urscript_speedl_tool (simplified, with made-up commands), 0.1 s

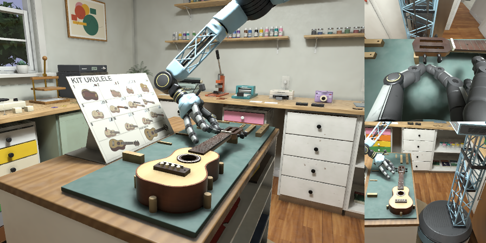R 124 239 944, 68 58 -44, -54 0 -84, 0, tips 0 -10 175, 30 110 168, 0 10 178, -30 110 168. Base. Camera 307, 0 22 98, 100 -1 0

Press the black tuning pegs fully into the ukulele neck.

speedl(in_tool([0.012, -0.001, 0.010, 0.00, 0.00, 0.00]), a=5)
rq_move(255)
set_thumb([0.000, 0.000, 0.000])
set_index([0.000, 0.000, 0.000])
set_middle([0.000, 0.000, 0.000])
set_ring([0.000, 0.000, 0.000])
set_base([0.000, 0.000, 0.00])
